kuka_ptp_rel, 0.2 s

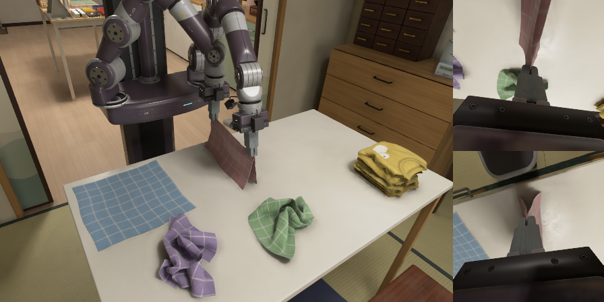R joints -51 29 -5 116 0 41 55, 296 99 913, -1 -1 -100, 8 100 -1, 2. L joints -13 32 11 87 -3 37 12, 546 82 913, 22 -2 -97, 7 100 0, 2. Torso joints 627. Base. Camera 1132 -415 1420, -68 47 -56, 55 84 4

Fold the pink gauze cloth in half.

R: PTP_REL {A1 -0.13, A2 -0.81, A3 -0.68, A4 -0.76, A5 0.01, A6 2.25, A7 0.13}
R: GRIP(0.0)
L: PTP_REL {A1 0.17, A2 -1.62, A3 -0.20, A4 0.83, A5 -0.06, A6 -0.06, A7 -0.17}
L: GRIP(0.0)
